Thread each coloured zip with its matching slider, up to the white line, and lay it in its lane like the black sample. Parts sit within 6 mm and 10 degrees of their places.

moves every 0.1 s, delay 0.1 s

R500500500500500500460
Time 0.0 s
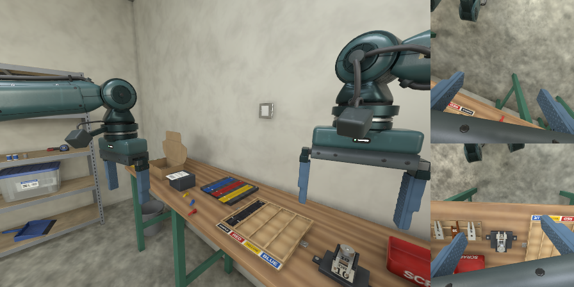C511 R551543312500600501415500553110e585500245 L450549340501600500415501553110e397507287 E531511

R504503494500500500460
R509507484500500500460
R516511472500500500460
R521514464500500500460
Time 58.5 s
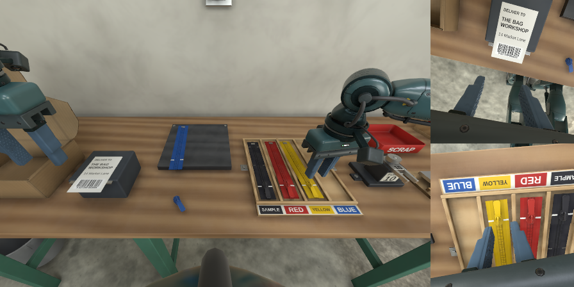C539 R562585320499600501401499483030e622530273 L425555302500600500600500500052e370528259 E500539

R456488496500491500500e475482527
R450494495500490500500e470485531
R447497495500490500500e465488533
R446497495500489500500e460487532
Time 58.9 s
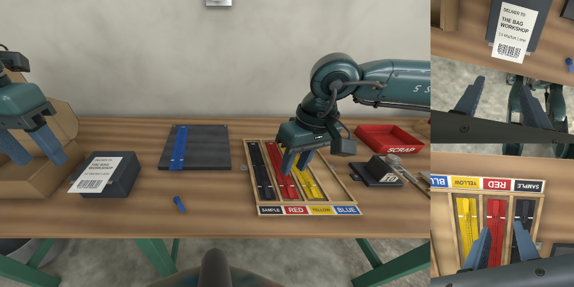C539 R543580318499600501404500470034e613523283 L425555302500600500600500500052e370528259 E500539

R446496495500489500500e458487529
R446496495500489500500
R446496495500490500500
R446497494500490500500
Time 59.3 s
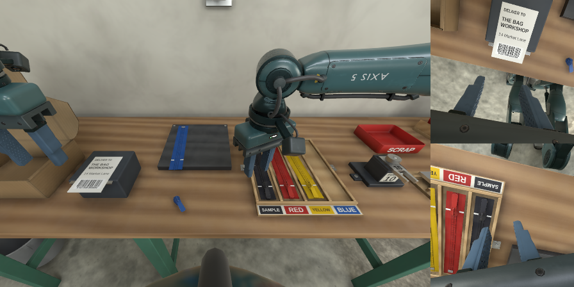C539 R521579316500600500410500456034e595518296 L425555302500600500600500500052e370528259 E500539

R446497494500489501500e451494518
R447497495500489501500e451495514
R447496495500489500500e449497511
R448498495500490500500e449500508
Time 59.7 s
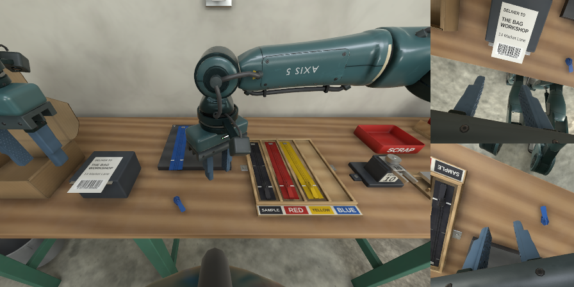C539 R498577314500600500418500443034e575516304 L425555302500600500600500500052e370528259 E500539

R453502496500491500500e454502505
R461508496500492501500
R472514497500494501500
R481518499500496500500
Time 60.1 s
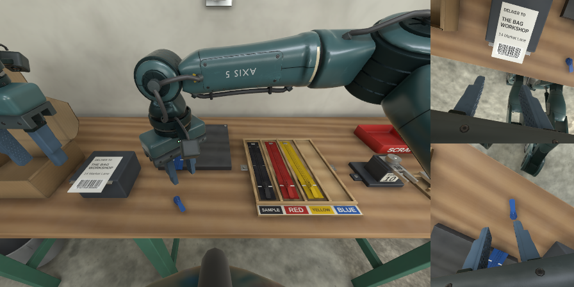C539 R479579312500600500426500433034e555516307 L425555302500600500600500500052e370528259 E500539

R488523500
R492527500
R497526500500499501500
R499522500
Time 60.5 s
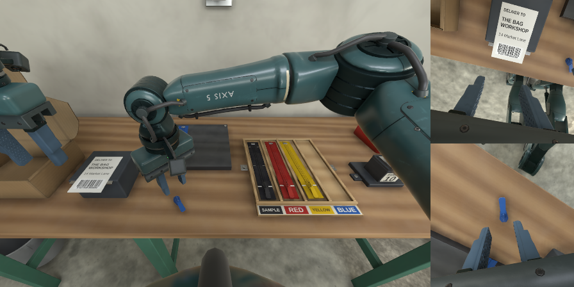C539 R475589312501600500428500431034e549521308 L425555302500600500600500500052e370528259 E500539

R500512500
R500505500
hold
hold
hold
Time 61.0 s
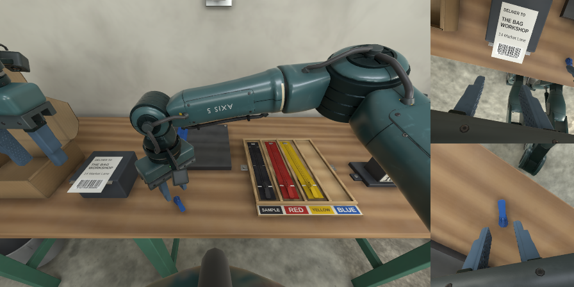C539 R475593312500600500429500430034e548525309 L425555302500600500600500500052e370528259 E500539

R500506499500500500490
R501512499
R501514499
R500512500
R500511499
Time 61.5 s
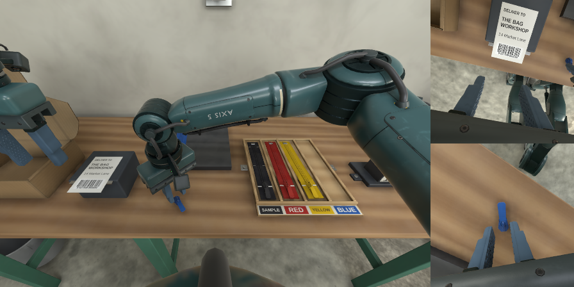C539 R475597311500600500429500430024e548526309 L425555302500600500600500500052e370528259 E500539

R500509500
R500506500
hold
R500500500
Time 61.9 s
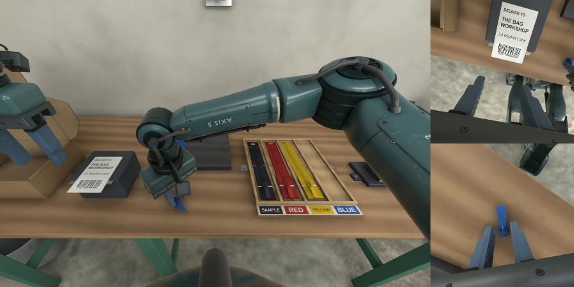C539 R475601311500600500429500430024e548528310 L425555302500600500600500500052e370528259 E500539

hold
R500500500500500500497
R500500500
hold
R500500500500500500497
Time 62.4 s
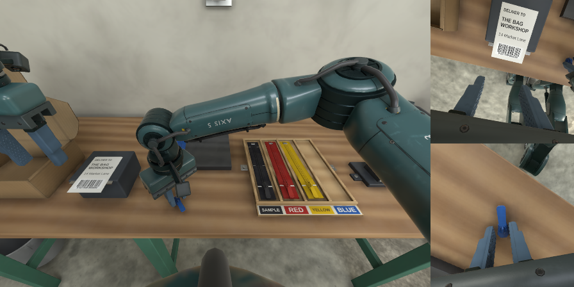C539 R475601311500600500429500430021e548528310 L425555302500600500600500500052e370528259 E500539

hold
R500500500500500500497
hold
hold
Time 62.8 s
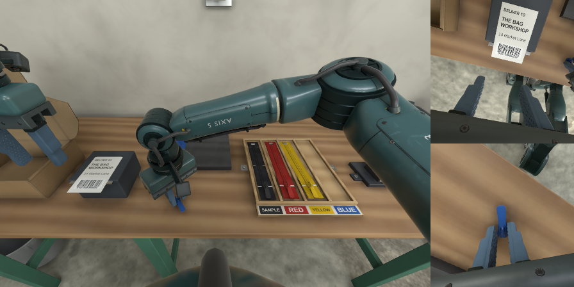C539 R475601311500600500429500430017e548528310 L425555302500600500600500500052e370528259 E500539

R500498500 L501501502
R500489501500500500497e500491498 L506503511
R500479502500502500500 L512507522
R499476506500506500500 L519510533500499500500
R497480509500510500500 L524513541
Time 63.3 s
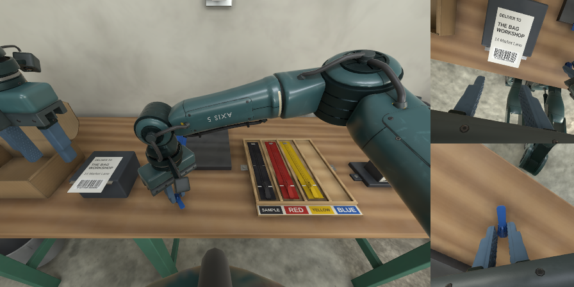C539 R475597311500600500428500431017e548526309 L427557306500600500600500500052e372527263 E500539

R495489514500514500500 L526514546500499500500e523490537
R494496518500517500500 L527515547500499500500e527489537
R494499520500519500500 L528515548501498500500
R494500519500519500500 L528515547
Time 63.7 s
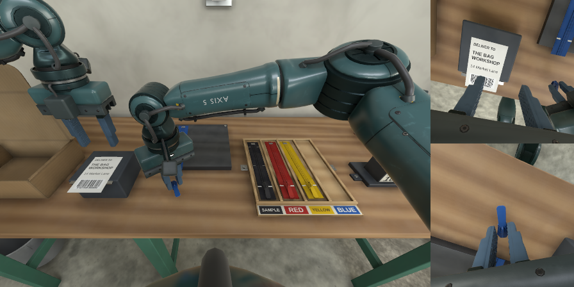C539 R473591317500600500416500445017e546523308 L437562324500600499600500502052e381523278 E500539

R494500519501519500500 L529516546
R494501519501518500500 L530518543501499499500
R495503516500515500500 L533520539
R497506512500511501500 L535521536
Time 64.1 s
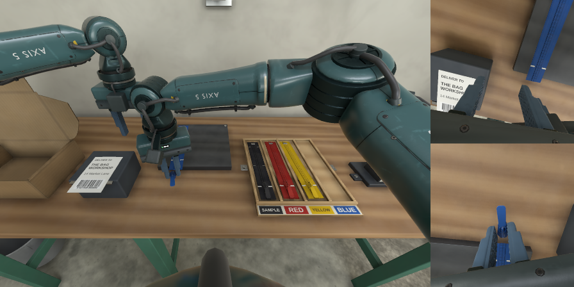C539 R471591325500600500405500470017e543524308 L449569343500600500600500504052e395523292 E500539

R498512508500506501500 L535522531
R499515505 L534522526
R500511503 L527518518
R500504501 L519512512
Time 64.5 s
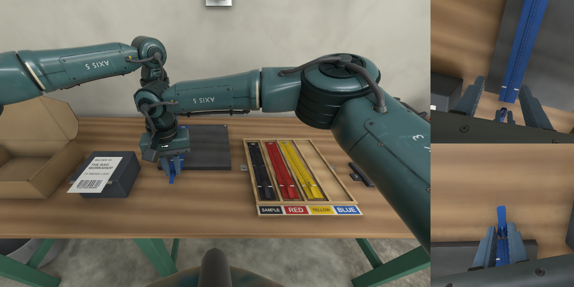C539 R470596329499600499402499480017e541528308 L464578356500600500600500504052e411527303 E500539

L510506506
L504502502500500500500
hold
hold
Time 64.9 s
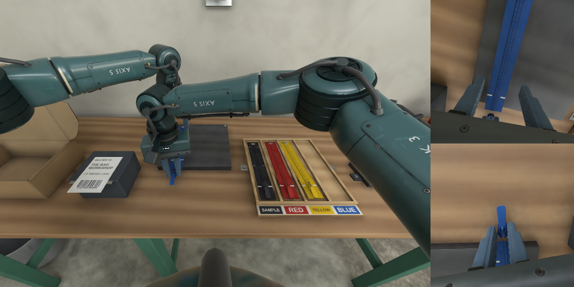C539 R470597329499600500402499480017e541528309 L469581360500600500600500504052e417528306 E500539

hold
R500501500500501500493 L499508510500500500495
R500502500 L499516520
L499523525
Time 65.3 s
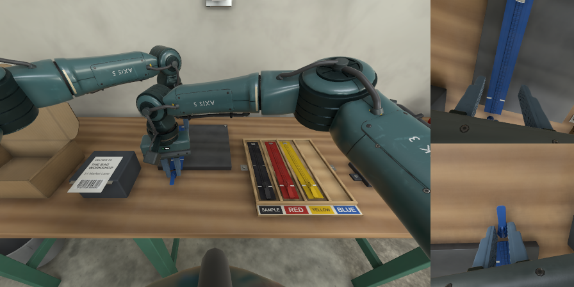C539 R470597329499600500402499481017e541528309 L469583362500600500600500504047e417529307 E500539

L499523524
L499521518
L500517510
L500514504
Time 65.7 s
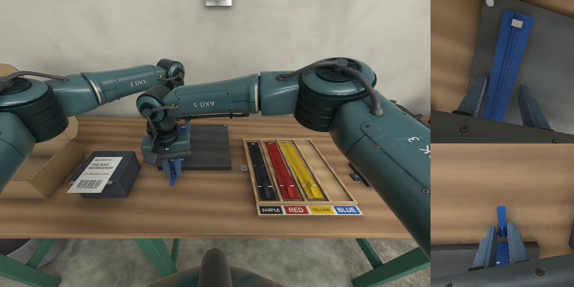C539 R470597329499600500402499481016e541528309 L468592371500600500600500504047e425535310 E500539

L500513501
L500509501
hold
L500501500500500500493
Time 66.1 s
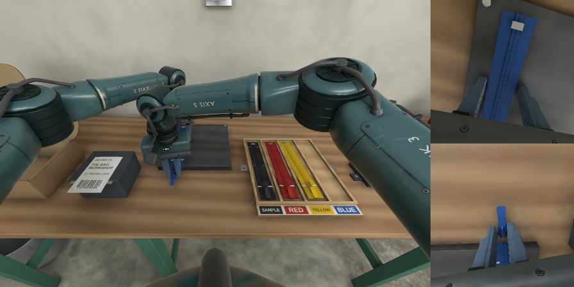C539 R470597329499600500402499481016e541528309 L468596372500600500600500504047e426538310 E500539

hold
L499501500500500500493
hold
hold
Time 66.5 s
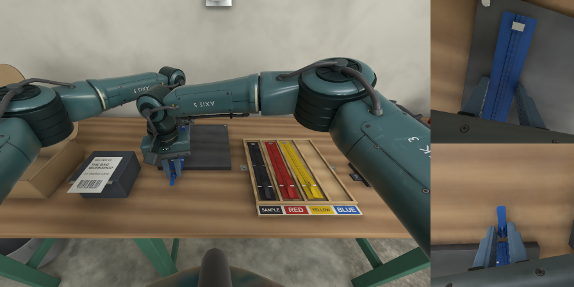C539 R470597329499600500402499481016e541528309 L468596372501600500600499504040e425538310 E500539

L499501497500500501495
L499501494
L499501494
hold
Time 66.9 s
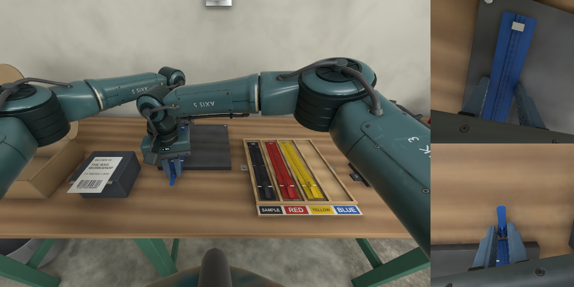C539 R470597329499600500402499481016e541528309 L468596370500600500600500504039e424537310 E500539

hold
hold
L500501497500500500500
L500501494
L500501492
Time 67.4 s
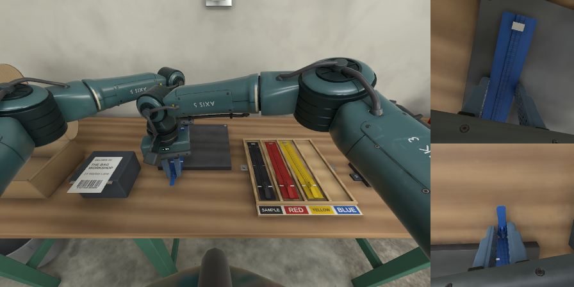C539 R470597329499600500402499481016e541528309 L468596369500600500600500505039e423537310 E500539

L500501493
L500501495
hold
hold
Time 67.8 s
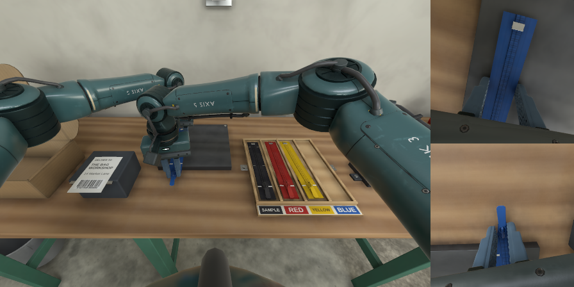C539 R470597329499600499402499481016e541528309 L468596367500600501600500505039e421537309 E500539

R500499501 L501501496
R500498501 L501501492
R500498500 L501501488
L501501486
L501501484e490496496
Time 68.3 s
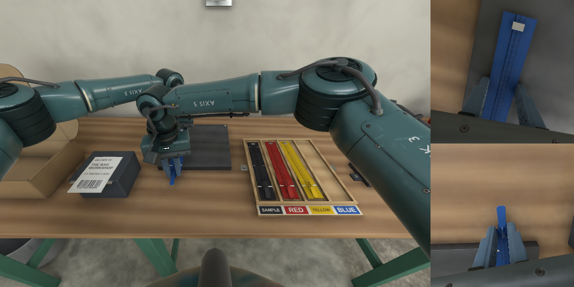C539 R470597329499600499402499481016e541528309 L468596365500600501600500505039e419536308 E500539

L501501482e490495496
L501501482e491494496
L501501484e490497495
L500501489
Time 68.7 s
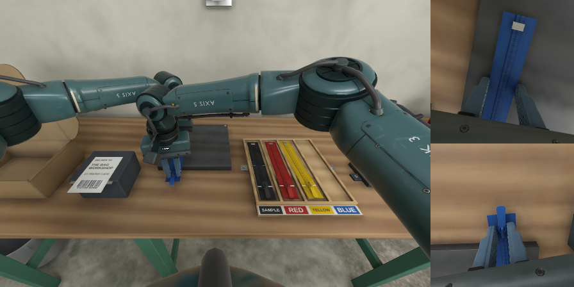C539 R470597329499600499402499481016e541528309 L468596359500600501600500505039e415534306 E500539

hold
hold
hold
R500500500500500499505 L500501499500501500510
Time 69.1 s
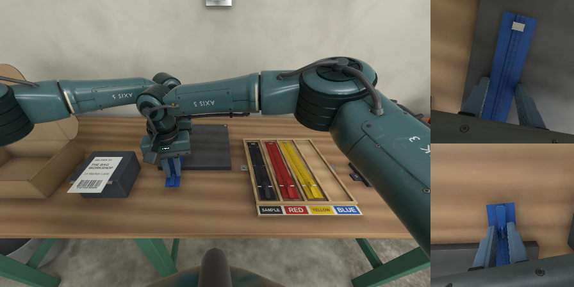C539 R470597329499600499402499481016e541528309 L468596356500600501600500505039e413534306 E500539

L500501499500501500508
R500500500
hold
R500493500 L501494501
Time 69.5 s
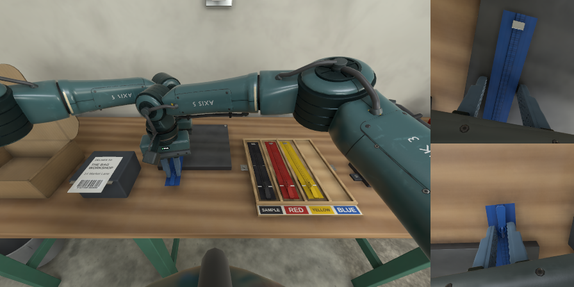C539 R470597329500600499402500481017e540528309 L468596356500600501600500505047e413534306 E500539

R500481500 L501482502
R500466500 L500467504500500500500
R500454499 L498457504
R500446499e500473491 L492455503
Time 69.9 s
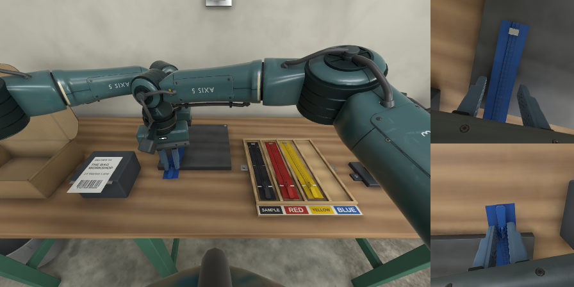C539 R470587329500600500402500481017e541525308 L468587357500600500600500504047e413531305 E500539

R500443499500499500500e498472489 L482458501
R500444499 L469466499
R501446499 L458474496
R506451501 L453480493
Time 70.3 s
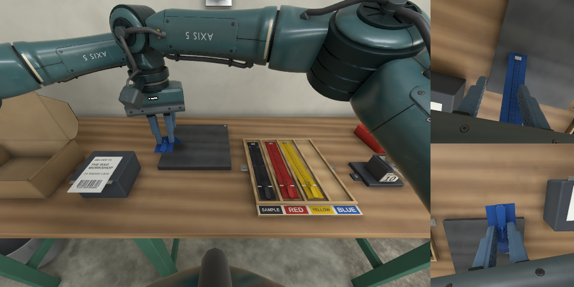C539 R470563329500600500402500480017e540514304 L459571357500600500600500504047e410524302 E500539

R514458502 L453482490
R524469505 L456483485500500501505
R535480507 L462485479
R544490509500501500500 L469487471
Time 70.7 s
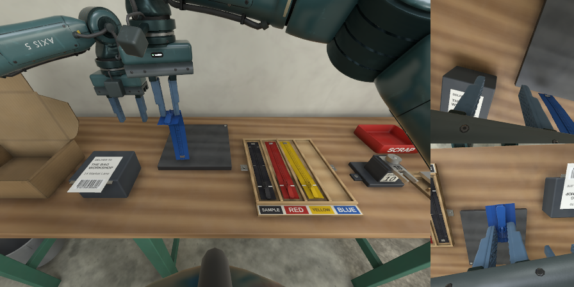C539 R477547331500600500402500480017e543507301 L440564352500600501600500504052e397522294 E500539

R552497510e548497501 L476489463499501500500e471498470
R555501511e549499499 L482491456e472499468
R556502511499501500500e549502497 L486492450499501500500
R556502511 L490493447
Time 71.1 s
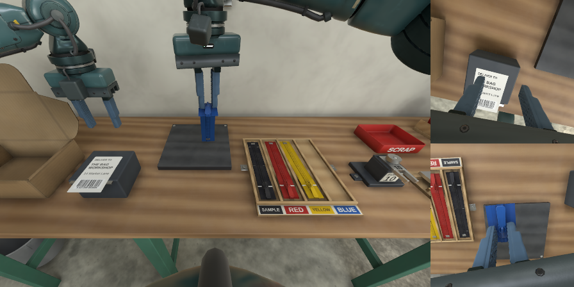C539 R499546335500600500402500481017e562505301 L430559335500600501600500503052e385522282 E500539

R555502511 L491493447499501500500
R556501511 L491494448
R556501511 L492494450500501500500
R556501511500501500500e537506487 L493495458499501500500
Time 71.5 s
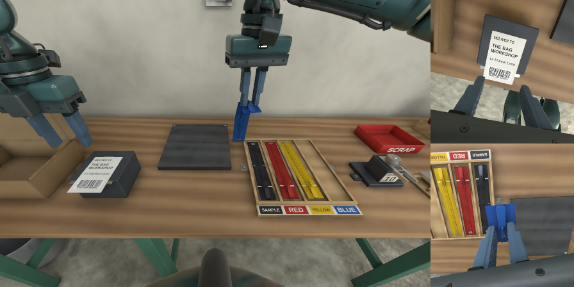C539 R522547339499600499402499482017e580508299 L426557313500600501600500501052e375525267 E500539

R555501512e534507486 L495496469499501500500
R554501511e530507486 L497497481
R556502511e528509486
R556501511500501500500e526508486
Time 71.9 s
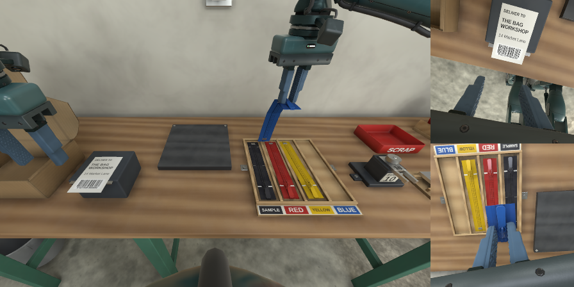C539 R545547344499600499401499483017e595512293 L424555302500600501600500500052e370528259 E500539

R556501512e523508487
R554501511
R551502510
R542501509
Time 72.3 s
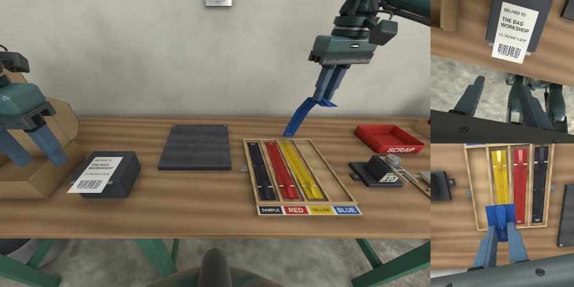C539 R568548348499600499401499484017e605515288 L424555302500600500600500500052e370528259 E500539

R532501507
R519501504
R508500501500501500500
R502500500
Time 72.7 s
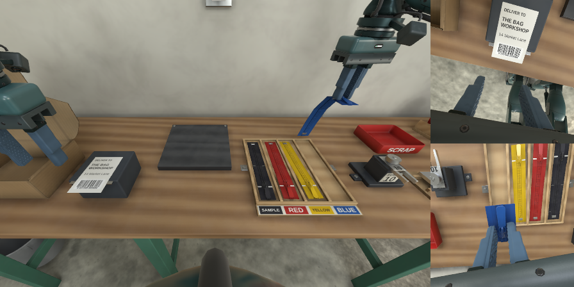C539 R580549351500600499401499484017e608518286 L424555302500600500600500500052e370528259 E500539

hold
hold
hold
hold
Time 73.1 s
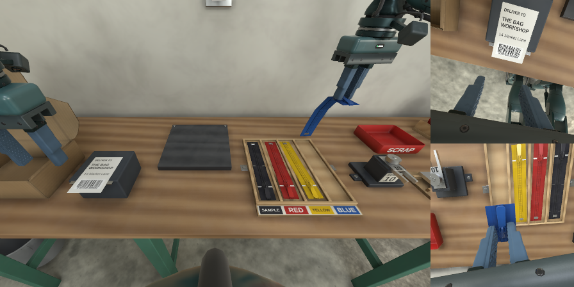C539 R580549350499600499401499485017e608518286 L424555302500600500600500500052e370528259 E500539

R500511499500501500500
R501523495500502500500
R502530484500502500500
R502529472
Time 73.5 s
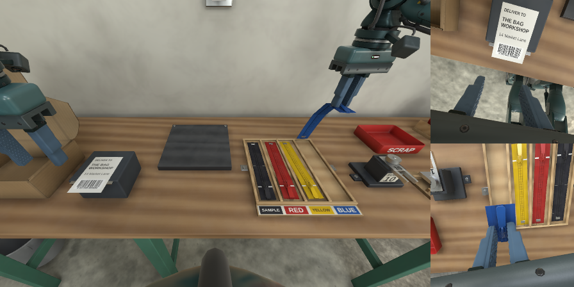C539 R580555349499600499401499486017e610520285 L424555302500600500600500500052e370528258 E500539

R501529464500501500500e526513472 L500500499
R501530462
R500533464
R500537467
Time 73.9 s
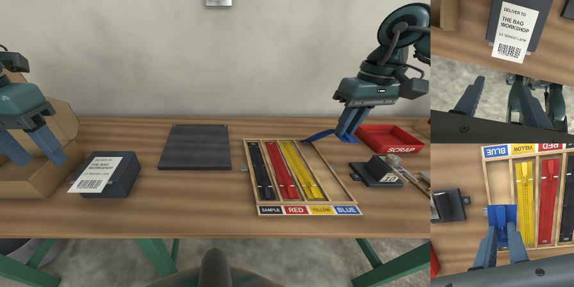C539 R581567334500600500401500488017e620526274 L424555302500600500600500500052e370528259 E500539

R500542473
R500545479
R500544486
R500542490500499500500
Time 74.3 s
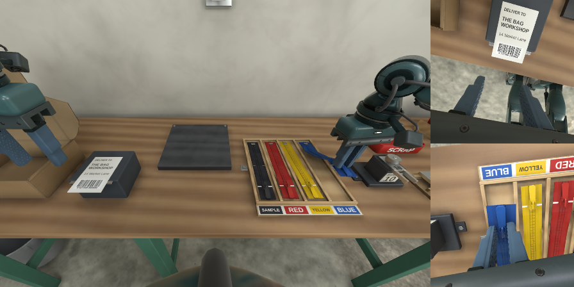C539 R581585324499600499401499487017e627534266 L424555302500600500600500500052e370528259 E500539

R499534494500498500500
R499525496500498500500e501502498
R499513499e500499500
R499504500500499500500
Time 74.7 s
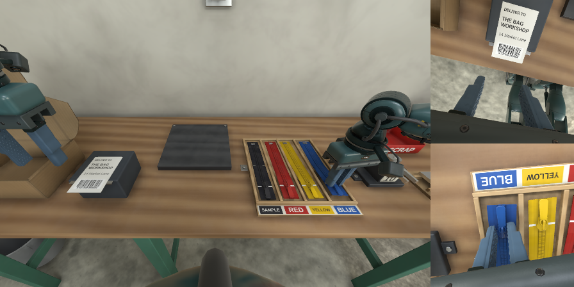C539 R580598321499600499401499485017e628538264 L424555302500600500600500500052e370528258 E500539

hold
hold
hold
R502502498
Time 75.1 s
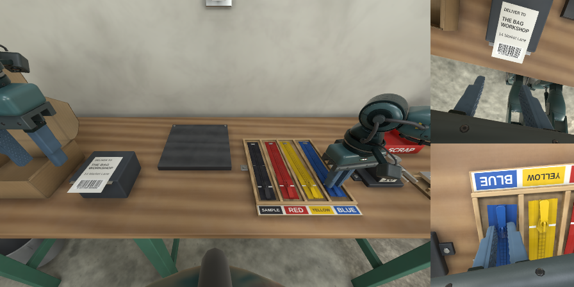C539 R580598321499600499401499484017e628538264 L424555302500600500600500500052e370528259 E500539

R503504496500500500510
R503504497500500500509
hold
hold
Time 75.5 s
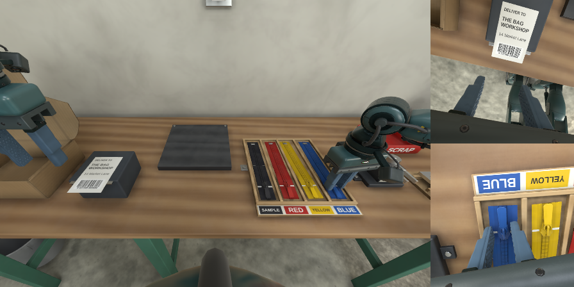C539 R581599320499600499401499484026e629538263 L424555302500600500600500500052e370528259 E500539

R500498500
R500487500
R499474499500500500509
R494463494500501500500
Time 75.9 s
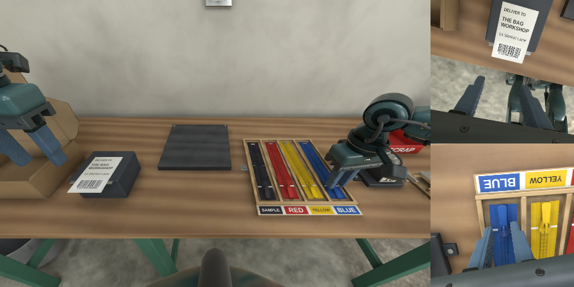C539 R581596320499600499401499484026e629538262 L424555302500600500600500500052e370528258 E500539

R487458488500502500500
R478459481500503499500
R471464474500505499500
R467467470500506499500
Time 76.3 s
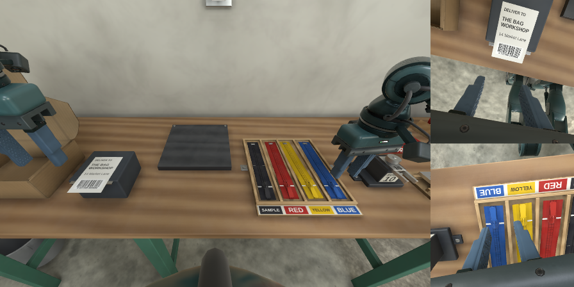C539 R574579314500600500401500488035e628534262 L424555302500600500600500500052e370528259 E500539

R466468470500506500500e492480508
R467469471500505500500e490477509
R469471473500505500500
R476478479499504500500
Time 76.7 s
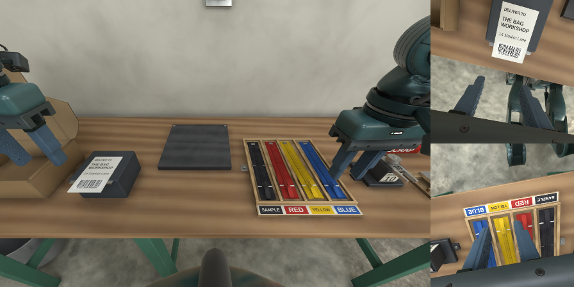C539 R560566302500600501400500496035e625526265 L424555302500600500600500500052e370528259 E500539

R483485485499503500500
R491492492
hold
hold
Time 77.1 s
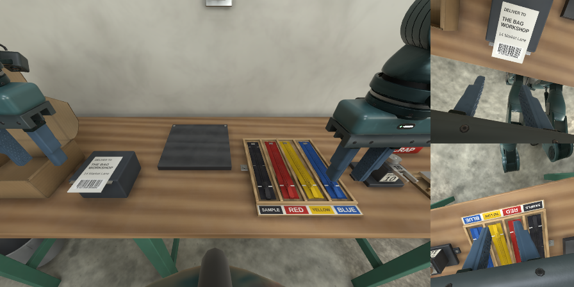C539 R554560297500600500400500500035e622520269 L424555302500600500600500500052e370528259 E500539

hold
hold
hold
hold
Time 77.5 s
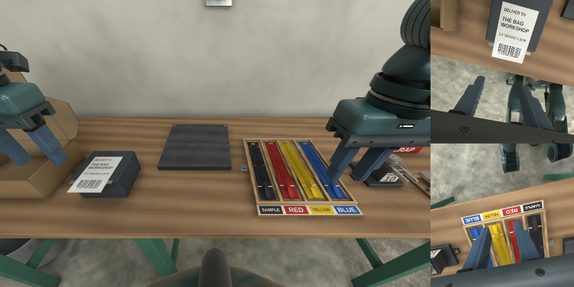C539 R554560297500600500400500500035e622520269 L424555302500600500600500500052e370528259 E500539

hold
hold
hold
hold
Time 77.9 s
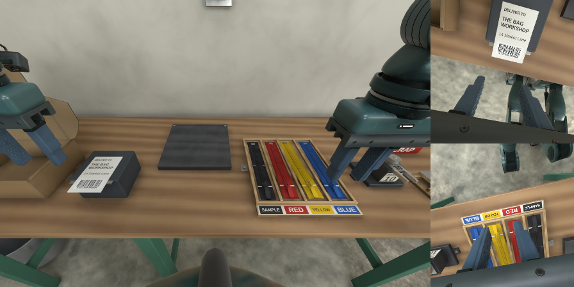C539 R554560297500600500400500500035e622520269 L424555302500600500600500500052e370528259 E500539

done
